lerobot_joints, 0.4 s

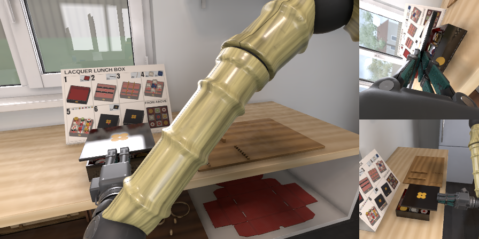R joints 116 -19 57 109 27 101 45, 639 341 92, 99 14 1, 1 0 -100, 8. Torso joints 526. Base. Camera 189 233 356, 93 -10 -36, -11 -99 -3
{"j1.pos": 116.4, "j2.pos": -18.6, "j3.pos": 57.4, "j4.pos": 108.6, "j5.pos": 26.9, "j6.pos": 100.8, "j7.pos": 45.4, "grip.pos": 7, "t1.pos": 525.7, "forward.pos": 0.0, "left.pos": 0.0, "turn_left.pos": 0.0}

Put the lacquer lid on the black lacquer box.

{"j1.pos": 116.4, "j2.pos": -18.5, "j3.pos": 56.8, "j4.pos": 107.9, "j5.pos": 26.9, "j6.pos": 99.7, "j7.pos": 44.5, "grip.pos": 0, "t1.pos": 525.6, "forward.pos": 0.1, "left.pos": 0.0, "turn_left.pos": 0.0}
